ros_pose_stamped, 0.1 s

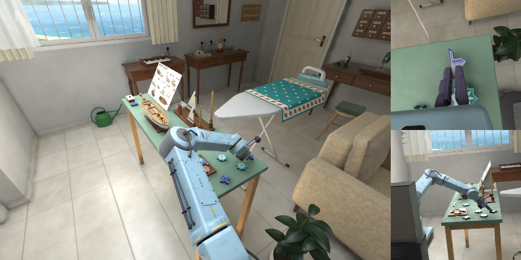R 487 -472 46, 5 -65 -76, -100 -9 1, 7. Base. Camera 15 139 724, 70 -42 -58, -51 -86 0
pose: {position: {x: 0.4868, y: -0.4721, z: 0.0462}, orientation: {x: 0.693, y: -0.631, z: 0.255, w: 0.237}}
gripper: {position: 0.0067}
base: {forward: 0.0000, left: 0.0000, turn_left: 0.000}

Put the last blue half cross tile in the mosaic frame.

pose: {position: {x: 0.5041, y: -0.4404, z: 0.0678}, orientation: {x: 0.692, y: -0.632, z: 0.255, w: 0.238}}
gripper: {position: 0.0044}
base: {forward: 0.0002, left: -0.0001, turn_left: 0.000}
